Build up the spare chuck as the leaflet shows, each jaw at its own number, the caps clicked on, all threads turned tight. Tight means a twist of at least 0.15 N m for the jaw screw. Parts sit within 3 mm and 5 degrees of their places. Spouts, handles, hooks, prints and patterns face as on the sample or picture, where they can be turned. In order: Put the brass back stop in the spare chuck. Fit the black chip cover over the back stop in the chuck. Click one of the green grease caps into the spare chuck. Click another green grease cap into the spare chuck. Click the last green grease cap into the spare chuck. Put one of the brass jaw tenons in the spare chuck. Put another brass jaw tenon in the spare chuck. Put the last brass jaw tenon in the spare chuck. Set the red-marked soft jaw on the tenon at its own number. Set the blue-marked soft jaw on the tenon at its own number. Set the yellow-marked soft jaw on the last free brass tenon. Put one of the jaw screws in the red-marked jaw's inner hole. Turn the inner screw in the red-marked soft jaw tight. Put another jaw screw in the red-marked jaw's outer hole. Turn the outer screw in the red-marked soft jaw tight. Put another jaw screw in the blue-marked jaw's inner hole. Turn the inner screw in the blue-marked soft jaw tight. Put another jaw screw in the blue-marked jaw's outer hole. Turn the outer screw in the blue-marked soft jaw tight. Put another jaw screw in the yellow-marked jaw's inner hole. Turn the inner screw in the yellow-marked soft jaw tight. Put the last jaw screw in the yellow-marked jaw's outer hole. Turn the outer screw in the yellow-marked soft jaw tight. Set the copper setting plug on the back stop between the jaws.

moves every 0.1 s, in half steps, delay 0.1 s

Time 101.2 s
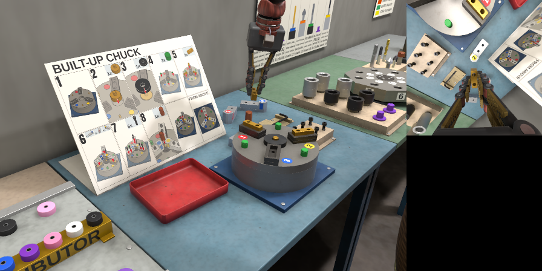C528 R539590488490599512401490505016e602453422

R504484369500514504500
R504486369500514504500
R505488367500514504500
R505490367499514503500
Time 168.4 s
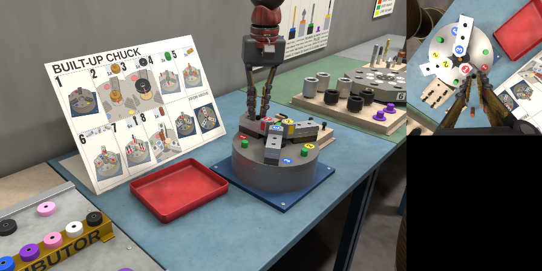C528 R534590450500600501401500489017e599448408

R496498497500378500492
R499498498500418500500
R501496497500470500500
R504496500500540500500
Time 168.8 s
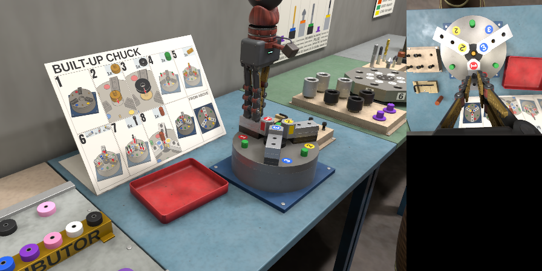C528 R533590449500600500430500429017e598449408

R507496501501594502500
R510494502501624502500
R509494500500622500504
R506494499500582500500
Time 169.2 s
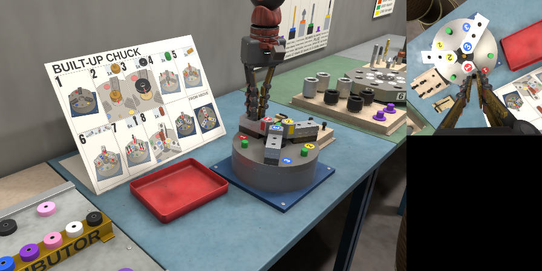C528 R534590450500600500401500484013e599448408

R502494499500530500500
R497494499500460500500
R496498497500406500500
R496500497500378500500
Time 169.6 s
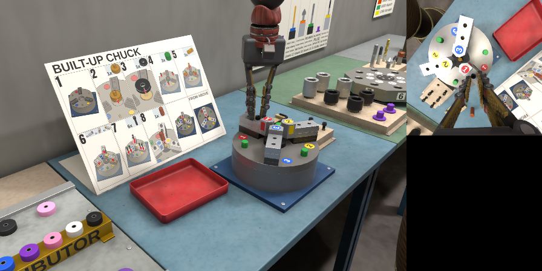C528 R534590450500600500401500489017e599448408

R498498496500380500492
R499496498500418500500
R502496499500468500500
R504496500500538500500
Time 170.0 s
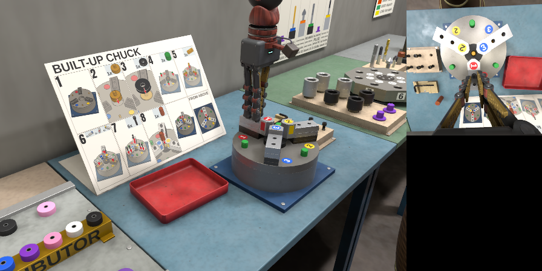C528 R533590449500600500430500429017e598449408

R507496501500594500500
R510496502500624500500
R509496500501622502504
R506494499501582502500
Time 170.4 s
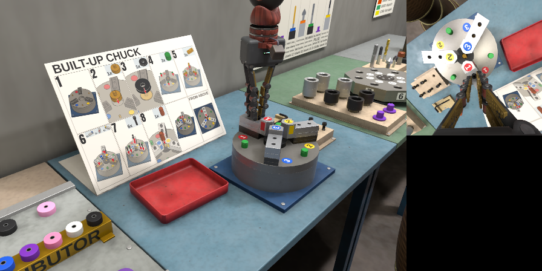C528 R534590450500600500401500484012e598448408

R502494499500530500500
R497494499500460500500
R496498497500406500500
R496500497500378500500
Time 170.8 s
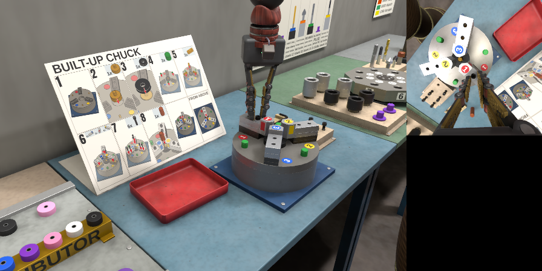C528 R534590450500600501401500489017e599448408

R498498496500380500492
R499496498498418501500
R502496499498470501500
R504498500500540500500
